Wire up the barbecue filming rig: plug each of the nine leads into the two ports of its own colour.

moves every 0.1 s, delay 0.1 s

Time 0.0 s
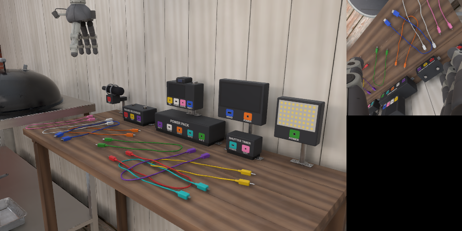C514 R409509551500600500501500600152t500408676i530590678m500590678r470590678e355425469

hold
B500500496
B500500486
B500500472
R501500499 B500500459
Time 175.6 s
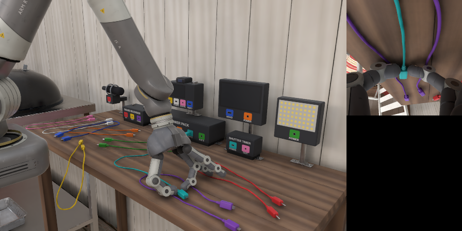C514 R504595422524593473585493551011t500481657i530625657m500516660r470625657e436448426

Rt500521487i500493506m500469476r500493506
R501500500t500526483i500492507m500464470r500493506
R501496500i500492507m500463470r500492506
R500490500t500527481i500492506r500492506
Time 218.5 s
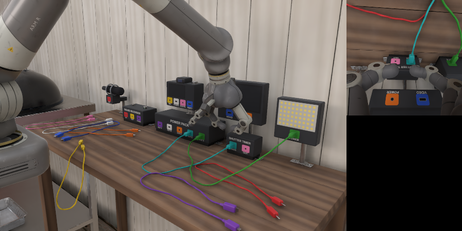C514 R542568471523593528428497569018t500478658i530625657m500520660r470625657e449456412

R461511536
R461511536500501500500
R464513536
R470516537
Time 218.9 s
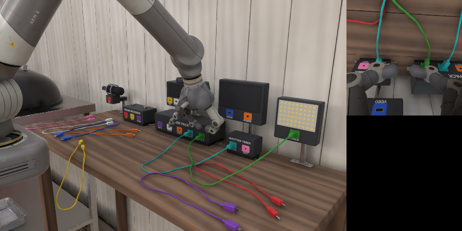C514 R525573487524593528428497570018t500478658i530625657m500520660r470625657e443452421

R481519532
R497519523
R506514512
R506506504
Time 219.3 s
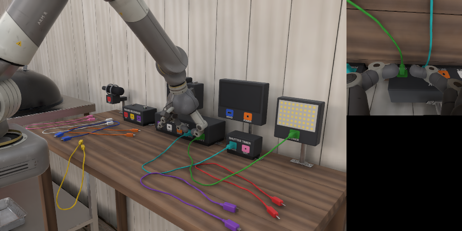C514 R517581501524593528429498570018t500478658i530625657m500520660r470625657e445453431

hold
hold
hold
R504508504
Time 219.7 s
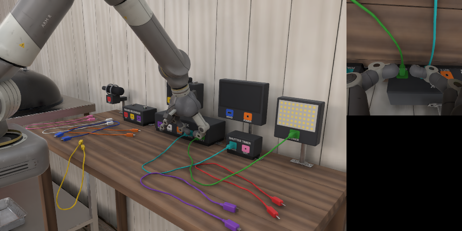C514 R518583502524593528428497570018t500478658i530625657m500520660r470625657e446455431

R508515507
R508513507
R506506505
R502501503
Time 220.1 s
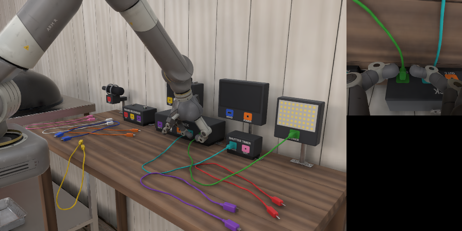C514 R521587505523593528429497570018t500478658i530625657m500520660r470625657e450458434

hold
hold
hold
Rt500504500m500496500
Rt500505500m500495500
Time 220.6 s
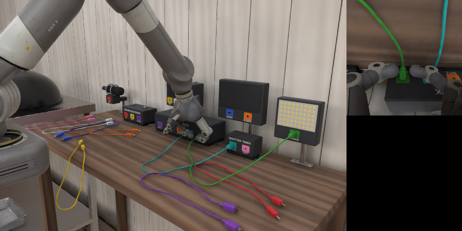C514 R521588505524593528428497570018t500478658i530625657m500520660r470625657e451459434

Rt500505500m500495500
Rt500504500m500495500
Rt500503500m500495500
Rt500498500m500495500
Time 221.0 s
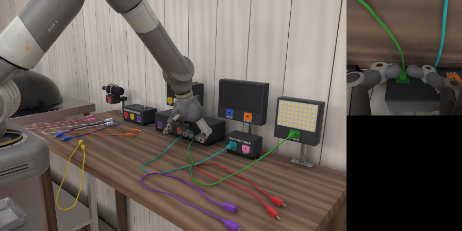C514 R521588505524593528428497570007t500483658i530625657m500514660r470625657e451459434

Rm500495500
Rt500505497i500499501m500492495r500499501
Rt500516491i500496503m500478484r500496503
Rt500524483i500492507m500467471r500492506
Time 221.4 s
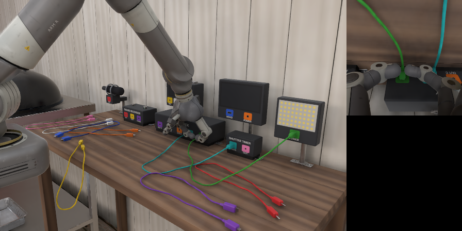C514 R521588505524593528428497570005t500482658i530625657m500511661r470624657e451459434

Rt500526481i500493506m500463466r500492506
R502500502t500526481i500492506m500462467r500492506
R503501503t500523484i500492506m500466472r500492506
R505501505t500520487i500492506m500470477r500492505
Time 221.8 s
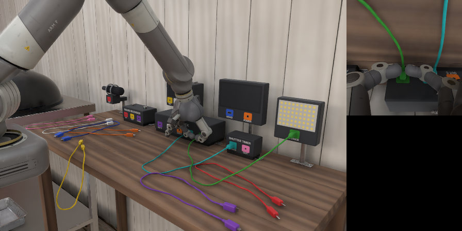C514 R521588505524593528429497570005t500483658i530615665m500512661r470615665e451459435

R506501506t500518489i500492505m500473481r500492505
R508501508t500520487i500492505m500470477r500492505
R508501508t500523484i500495503m500467473r500492505
R509501508t500525482i500495503m500464469r500492505
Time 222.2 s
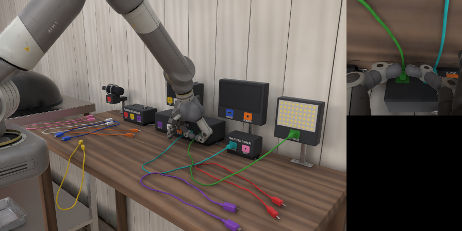C514 R522588506523593528428497569005t500483659i530606671m500512661r470611667e452460434

R508501508t500527479m500461465r500492505
R505500505t500527480
R502500502r500492505
R502500501r500492505
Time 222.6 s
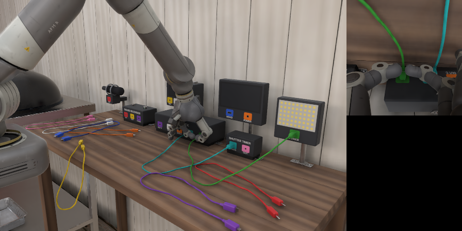C514 R522588506523593529428497569005t500483659i530602674m500512661r470610668e452459434

R502500502
Rt500527479r500492505
hold
R502500502t500521485m500468475r500494503
R501500501t500508496m500487493r500498501
R499500500t500499500m500501500r500501500
R496498496t500498500m500502500
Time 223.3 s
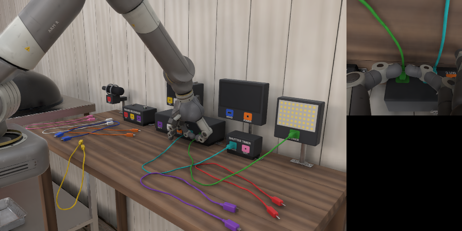C514 R522588506523593529427497569005t500483659i530602674m500511661r470608669e451459434

R490493492t500496500m500504500
R476482492t500495500i500502499m500506500r500500499
R463473497500502500500i500512492m500507499r500507494
R456476513500503500500t500498499i500517488r500512491
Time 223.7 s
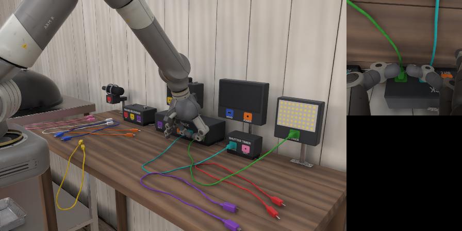C514 R516584503524593528428497570011t500480659i530602674m500515661r470609669e446454432

R453484529500503501500i500517488m500503499r500512491
R453491537500503502500t500500499i500512491m500501500r500509493
R454493538500503501500i500507494
R454496539500503501500
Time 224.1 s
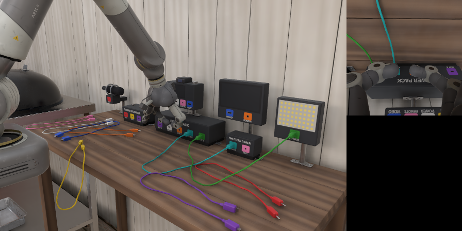C514 R499576511525593528431497572018t500478658i530619662m500519660r470620661e431447437

R454498539500503501500i500502498r500502499
R454500539500502501500i500505496
R453499539500502500500
R454500539500503500500i500503497
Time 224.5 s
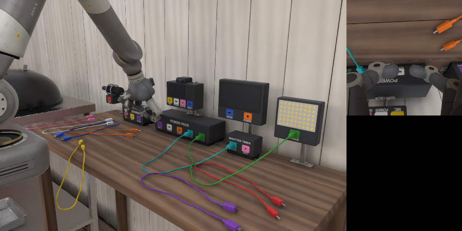C514 R476575531525593527435496576018t500478658i530622660m500520660r470625657e422445448

R453500539501503501500r500502498
R454500538501503501500
R454500538501503500500
R454500539500503500500
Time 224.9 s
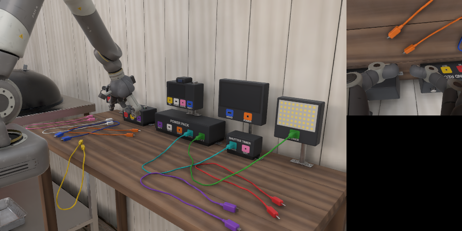C514 R455575549526593526439495579018t500478658i530625657m500520660r470623659e414447458

R454500539500502501500
R454500538501502501500
R454500538501503500500
R453501539501503500500
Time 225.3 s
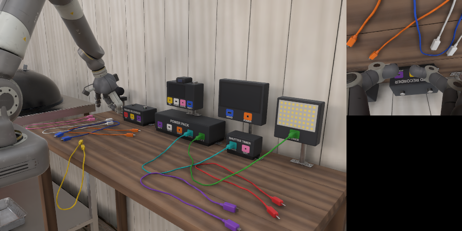C514 R435575566526593525442494582018t500478658i530625657m500520660r470623659e407451470

R453503539501503501500
R455504538501502501500
R455506538501502500500
R455509537501503500500
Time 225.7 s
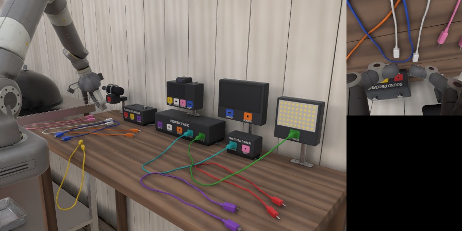C514 R414576584527593524447493584018t500478658i530625657m500520660r470623659e399460483

R458513535501502500500
R473518522501501500500
R489521509
R499514502
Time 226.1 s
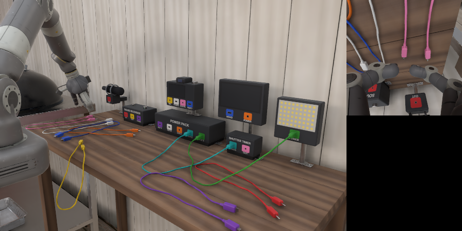C514 R397582598528593523450494586018t500478658i530625657m500520660r470623659e391471495

hold
hold
R500501499500500500500
hold
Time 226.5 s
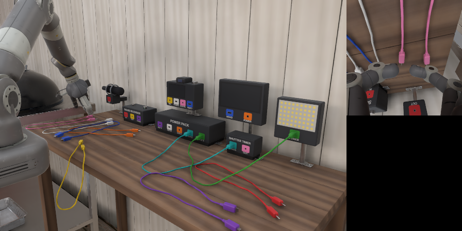C514 R397585599527593525450492586018t500478658i530625657m500520660r470623659e391473496

hold
R500500500
Ri500499501
R500504500t500498500m500501500
R499512499
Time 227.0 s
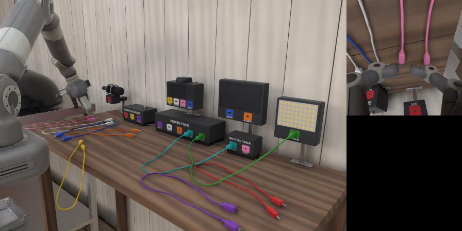C514 R397586598527593525450492586018t500478658i530625657m500520660r470623659e391473496

R498519499
R497523500m500501500
R496524501496500497500i500495505
R495523502
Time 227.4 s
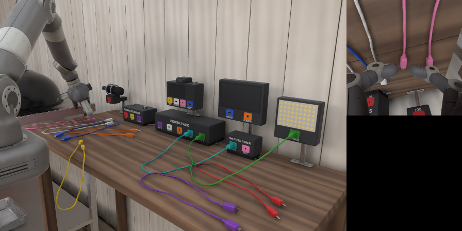C514 R398590598523593529451485586020t500477658i530631650m500521660r470623659e392473496

R493520503i500492508
Ri500490510
Ri500489511
Ri500488512
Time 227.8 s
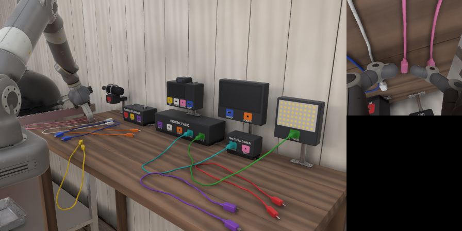C514 R398592597521593532452482586021t500477658i530633649m500521660r470623659e394472496

Ri500487512
R495510503t500496500i500487513m500504500
R496503503i500486513
R496496502
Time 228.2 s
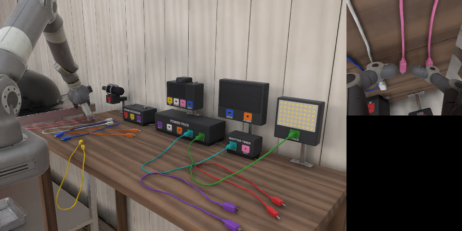C514 R397591598521593532452481586024t500475658i530629653m500523660r470623659e394472495

R497488501i500488510
R498489499i500489508
R500495498i500491506
R502501498496500496500i500493504
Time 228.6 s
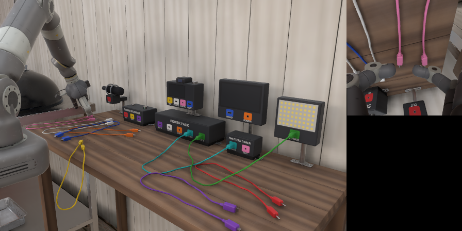C514 R395585599525593527450488586029t500473657i530617663m500525660r470623659e391472495

R502502500i500502498
Ri500511492
Ri500510493
R499500499i500509493
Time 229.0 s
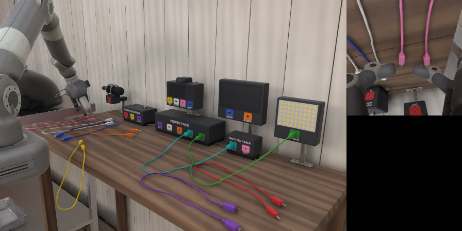C514 R396586598527593524450492586029t500473658i530613667m500525660r470623659e390473496

Ri500505495
R500500500
Ri500505495
Ri500507494
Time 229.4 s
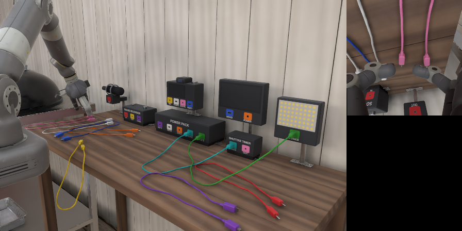C514 R396586598527593524450492587029t500473658i530615665m500525660r470623659e390473496

hold
hold
hold
Ri500504497
hold
